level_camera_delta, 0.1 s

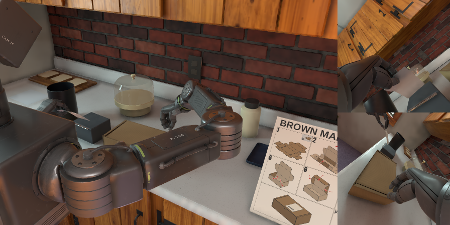R -3 546 941, -6 100 6, -71 -9 70, 7, tips 12 29 104, 18 49 105, 3 49 105, -11 50 102, -23 52 91. L -401 521 1025, 49 51 71, -29 86 -41, 0, tips 13 -35 104, 18 -44 104, 3 -43 105, -10 -40 101, -23 -40 92. Base. Camera 1589, 0 46 89, 100 0 0

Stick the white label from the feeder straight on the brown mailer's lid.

R497502506500500500499t500500500i500500500m500500500r500501500l500500500 L520500496500499500500t501492497i499505498m500503499r500501499 B500500500
